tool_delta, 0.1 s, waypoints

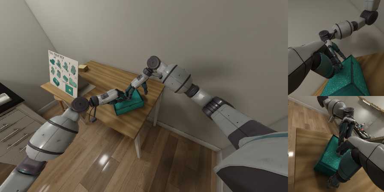R -46 507 503, -7 100 -2, -92 -7 -39, 110, tips 21 -7 153, 30 123 155, 6 123 154. L -140 491 450, 49 71 50, -68 67 -29, 0, tips 23 -50 152, 27 -65 154, 9 -56 79. Base. Head -24 46. Camera 585, 0 72 70, 100 0 0

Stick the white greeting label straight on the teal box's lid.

R500499507504501501499t500500500i500500500m500499502 L499497500501500500500t500502500i500499500m500501500 B500501499 E501500
